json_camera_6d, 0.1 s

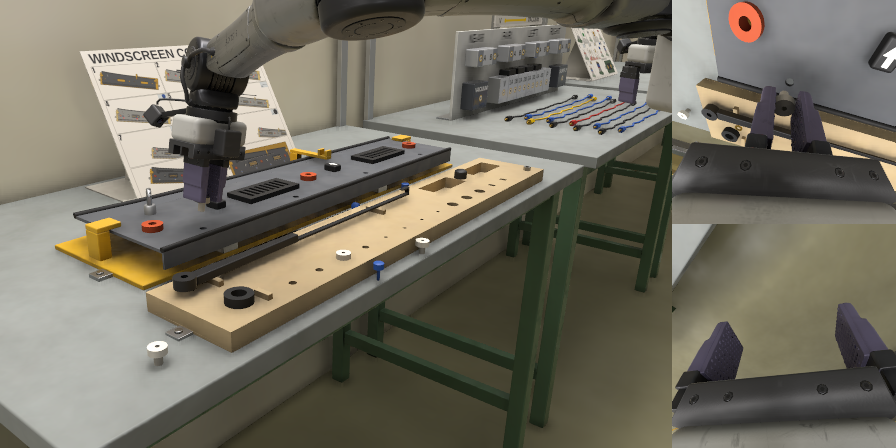R 657 -272 1332, -2 94 34, 93 -12 36, 94. L -188 -45 891, -15 97 18, 60 -6 80, 19. Base. Camera 344, 2 -94 -34
{"right": {"position": [0.657, -0.272, 1.332], "rotation": [-0.378, -0.325, 0.867, 0.925, -0.117, 0.360], "gripper": 0.094}, "left": {"position": [-0.188, -0.045, 0.891], "rotation": [-0.786, -0.226, 0.575, 0.600, -0.058, 0.798], "gripper": 0.019}, "base": [0.000, 0.000, 0.000]}

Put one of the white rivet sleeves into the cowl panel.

{"right": {"position": [0.657, -0.272, 1.333], "rotation": [-0.378, -0.325, 0.867, 0.926, -0.117, 0.360], "gripper": 0.094}, "left": {"position": [-0.187, -0.031, 0.896], "rotation": [-0.786, -0.227, 0.575, 0.600, -0.059, 0.798], "gripper": 0.000}, "base": [0.000, 0.000, 0.000]}
